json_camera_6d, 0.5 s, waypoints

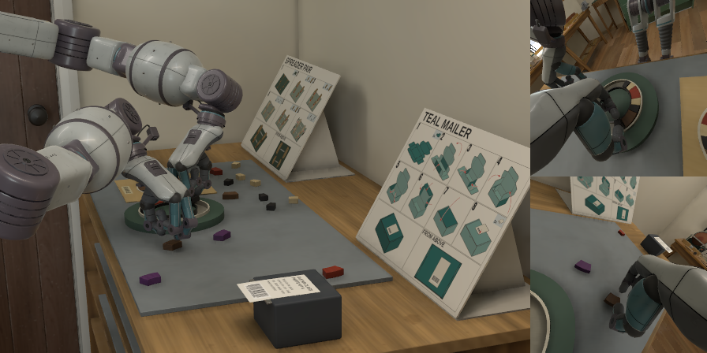R -192 123 1759, 2 96 27, 76 16 -63, 13, tips 24 34 133, 26 82 136, 9 54 92. L -163 51 1994, 10 93 35, 56 -34 76, 7, tips 24 -37 133, 27 -74 136, 9 -55 81. Base. Camera 1506, -2 -96 -27
{"right": {"position": [-0.192, 0.123, 1.759], "rotation": [0.651, -0.221, 0.726, 0.759, 0.160, -0.632], "gripper": 0.013, "thumb": [0.024, 0.034, 0.133], "index": [0.026, 0.082, 0.136], "middle": [0.009, 0.054, 0.092]}, "left": {"position": [-0.163, 0.051, 1.994], "rotation": [-0.824, -0.124, 0.552, 0.558, -0.344, 0.756], "gripper": 0.007, "thumb": [0.024, -0.037, 0.133], "index": [0.027, -0.074, 0.136], "middle": [0.009, -0.055, 0.081]}, "base": [0.000, 0.000, 0.000]}

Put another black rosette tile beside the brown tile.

{"right": {"position": [-0.187, 0.131, 1.766], "rotation": [0.658, -0.220, 0.721, 0.753, 0.161, -0.638], "gripper": 0.014, "thumb": [0.024, 0.034, 0.133], "index": [0.026, 0.082, 0.135], "middle": [0.009, 0.054, 0.092]}, "left": {"position": [-0.165, 0.056, 1.997], "rotation": [-0.841, -0.118, 0.528, 0.539, -0.248, 0.805], "gripper": 0.000, "thumb": [0.024, -0.041, 0.132], "index": [0.028, -0.070, 0.134], "middle": [0.009, -0.055, 0.081]}, "base": [0.000, 0.000, 0.000]}
